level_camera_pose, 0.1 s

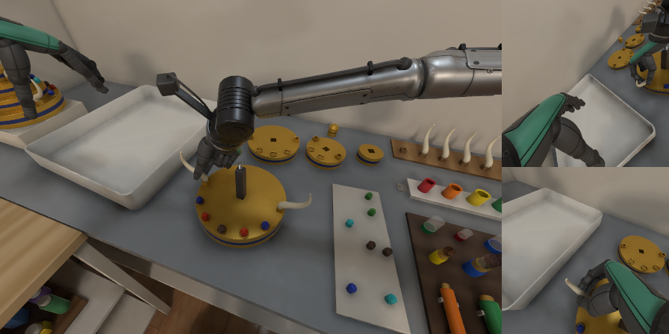R -107 331 308, -48 86 -19, 16 29 94, 6, tips 16 35 124, 24 56 125, 6 56 124, -10 43 56, -22 42 51. L -326 182 346, 0 100 0, -57 0 -82, 96, tips 15 12 123, 21 -106 124, 4 -106 125, -13 -107 122, -28 -104 102. Base. Head -3 31. Camera 405, 1 72 70, 100 -1 0
R473583327452586481516529594006t500500500i500500500m500500500r500500500l500500500 L419545337500600500443500418096t500500500i500500500m500500500r500500500l500500500 B500500500 E500500

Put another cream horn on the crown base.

R474585327450584482514528595000t500519493i498491496m500492496 L419546337
